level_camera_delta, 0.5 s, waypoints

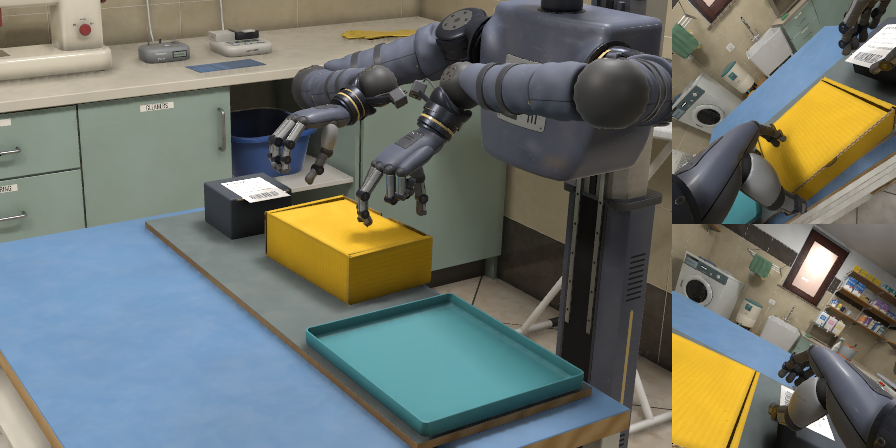R -60 545 1733, -32 86 -40, -77 -48 -42, 38, tips 15 20 124, 21 73 125, 4 73 125, -12 74 122, -28 76 109. L 93 565 1588, -2 100 -2, 89 3 46, 86, tips 15 4 124, 24 -97 125, 6 -97 126, -9 -40 66, -21 -40 59. Base. Camera 1562, 0 35 94, 100 -1 0

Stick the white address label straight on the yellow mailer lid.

R500514516495522534499t500500500i499500500m500500500r500500500l500500500 L505490455500541499501t500500500i500501501m500499499r500500500l500501501 B501500500
